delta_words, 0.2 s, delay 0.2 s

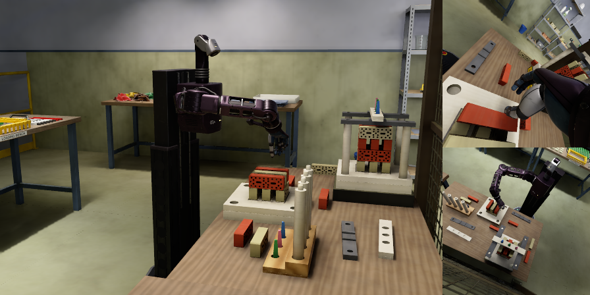R 207 386 1688, -1 100 -1, 53 1 85, 34, tips 12 16 104, 20 63 105, 5 63 106, -8 35 54, -18 33 49. Base. Camera 586, 0 21 98, 100 0 0

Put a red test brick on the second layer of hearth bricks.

R right 21 down 25 away 43 cw 18 open 1t500500500i500500500m500501500r500499501l500500501 B500500500
